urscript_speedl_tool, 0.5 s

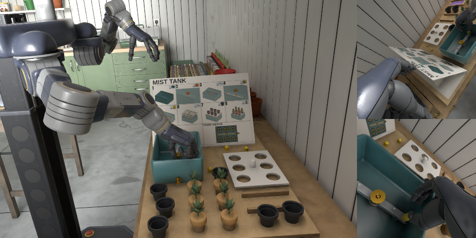R -15 475 836, 0 100 0, 100 0 7, 20, tips 15 30 124, 24 64 125, 6 64 125, -10 40 66, -22 39 59. L -168 198 1229, 0 100 0, -92 0 40, 96, tips 15 12 123, 21 -106 124, 4 -106 125, -13 -107 122, -28 -104 102. Base. Camera 560, -2 37 93, 100 6 0

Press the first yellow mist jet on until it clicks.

speedl(in_tool([-0.003, -0.001, 0.032, 0.00, 0.00, 0.00]), a=5) # right
rq_move(195) # right
set_thumb([0.001, -0.005, 0.002]) # right
set_index([0.000, 0.000, 0.000]) # right
set_middle([0.000, 0.000, 0.000]) # right
set_ring([0.000, 0.000, 0.000]) # right
set_little([0.000, 0.000, 0.000]) # right
speedl(in_tool([0.000, 0.005, -0.001, 0.00, 0.00, 0.00]), a=5) # left
rq_move(0) # left
set_thumb([0.000, 0.000, 0.000]) # left
set_index([0.000, 0.000, 0.000]) # left
set_middle([0.000, 0.000, 0.000]) # left
set_ring([0.000, 0.000, 0.000]) # left
set_little([0.000, 0.000, 0.000]) # left
set_base([0.000, 0.000, 0.000])
